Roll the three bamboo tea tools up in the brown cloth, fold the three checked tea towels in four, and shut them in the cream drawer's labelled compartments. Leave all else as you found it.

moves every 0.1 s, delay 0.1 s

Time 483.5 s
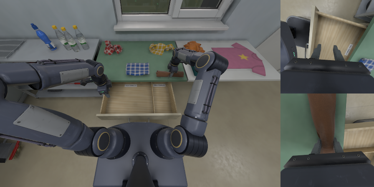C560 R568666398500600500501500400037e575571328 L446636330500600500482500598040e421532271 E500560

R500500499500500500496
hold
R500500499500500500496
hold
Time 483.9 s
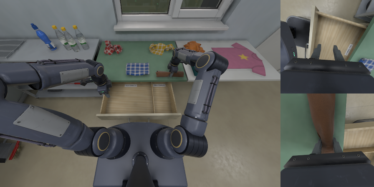C560 R568666398500600500501500400034e575571328 L446636330500600500482500598040e421532271 E500560

R500500499500500500496
hold
R500500499500500500497
hold
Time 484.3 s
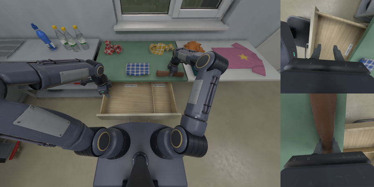C560 R568666398500600500501500400027e575571328 L446636330500600500482500598040e421532271 E500560

R500500499500500500496
hold
hold
hold
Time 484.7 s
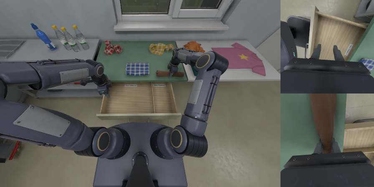C560 R568666398500600500501500400027e575571328 L446636330500600500482500598040e421532271 E500560

hold
hold
hold
hold
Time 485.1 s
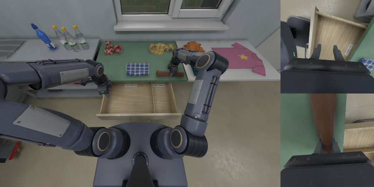C560 R568666398500600500501500400027e575571328 L446636330500600500482500598040e421532271 E500560

hold
hold
hold
hold
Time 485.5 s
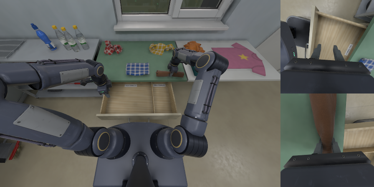C560 R568666398500600500501500400026e575571328 L446636330500600500482500598040e421532271 E500560

hold
hold
hold
hold
R500499499
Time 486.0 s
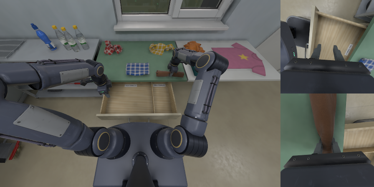C560 R568666398500600500501500400026e575571328 L446636330500600500482500598040e421532271 E500560

R500498499
R500496500
R500494500
R500493499
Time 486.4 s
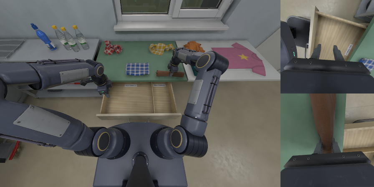C560 R568665398500600500501500400026e575571328 L446636330500600500482500598040e421532271 E500560

R500494499
R500494499500500500496
R500493499
R499493499
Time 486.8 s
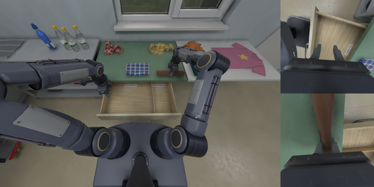C560 R568663397500600500501500400023e575569327 L446636330500600500482500598040e421532271 E500560

R499493499500500500496
R499492498500501500500
R499492496
R499492495500502500500
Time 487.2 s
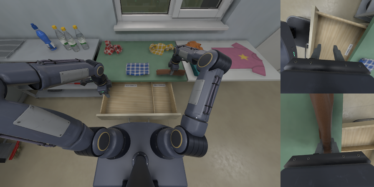C560 R567660397500600500500500400021e575568327 L446636330500600500482500598040e421532271 E500560

R498492494500503500500
R498493492500503500500
R498493492500503500500
R497495491500504501500
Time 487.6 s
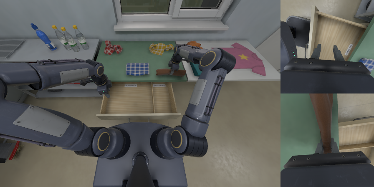C560 R567657395500600500496500400021e575565325 L446636330500600500482500598040e421532271 E500560

R497496491500505500500
R497498489500506500500
R495498487500508500500
R495497485500511500500
